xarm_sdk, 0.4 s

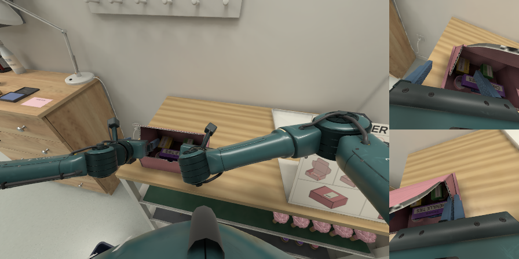R 460 -7 986, 76 -10 -64, -17 -99 -4, 3. L 489 215 985, 83 -9 -55, -7 -100 6, 100. Base. Head 3 43. Camera 112 4 1404, 73 4 -68, 5 -100 0
right.set_servo_cartesian([460.4, -7.3, 985.6, -176.8, -50.3, -12.0])
right.set_gripper_position(23)
left.set_servo_cartesian([488.8, 214.9, 984.9, 174.3, -56.1, 0.8])
left.set_gripper_position(775)
base.move(0.0, 0.0, 0.0)
head.move(2.8, 43.0)

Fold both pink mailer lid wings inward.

right.set_servo_cartesian([461.2, -7.7, 984.8, -176.5, -49.9, -12.2])
right.set_gripper_position(43)
left.set_servo_cartesian([460.1, 226.2, 1011.3, 179.1, -53.2, -5.5])
base.move(0.0, -0.1, 0.0)
head.move(2.7, 43.0)
